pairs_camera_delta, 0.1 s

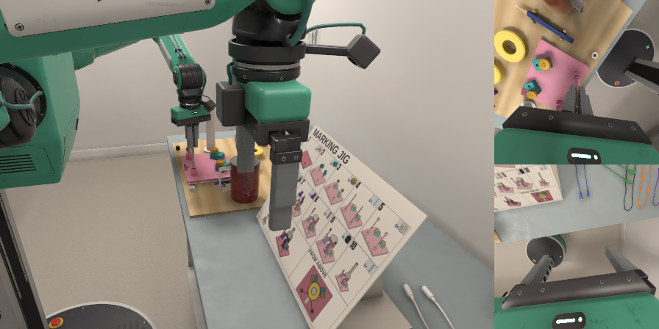R 15 24 392, -2 90 45, 27 43 -86, 110. L -170 -65 1124, -2 90 44, -82 24 -53, 7. Base. Camera 579, 2 -90 -44

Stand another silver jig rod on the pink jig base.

R: position x=+0 y=+0 z=+0 rotation rx=-0.1 ry=+0.0 rz=+0.0 | L: position x=+1 y=+13 z=+7 rotation rx=-0.1 ry=+0.0 rz=-0.1 grip=-7 | base forward=+0 left=+0 turn_left=+0.0
